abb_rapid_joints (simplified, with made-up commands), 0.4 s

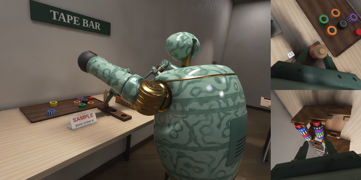R joints 102 53 -63 72 -94 94 59, 664 -286 156, 30 67 -68, -83 -17 -53, 52. L joints 129 25 -112 107 -135 116 95, 555 171 51, 29 42 -86, 82 -58 -1, 50. Torso joints 170. Base. Camera -224 604 345, 74 -63 -22, -63 -77 8
T_ROB_R: MoveAbsJ [101.9,52.9,-62.8,72.4,-94.3,93.8,59.4], v10, fine, tool0;
T_ROB_R: g_MoveTo 52.0;
T_ROB_L: MoveAbsJ [129.1,24.8,-111.6,107.3,-134.6,115.8,94.8], v10, fine, tool0;
T_ROB_L: g_MoveTo 50.2;
Set_torso [170.1];
Set_base [0.0,0.0,0.0];

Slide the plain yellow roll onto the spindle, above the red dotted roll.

T_ROB_R: MoveAbsJ [102.0,52.8,-62.8,72.3,-94.3,93.8,59.4], v10, fine, tool0;
T_ROB_L: MoveAbsJ [137.5,27.4,-111.4,102.2,-129.9,118.3,83.0], v200, fine, tool0;
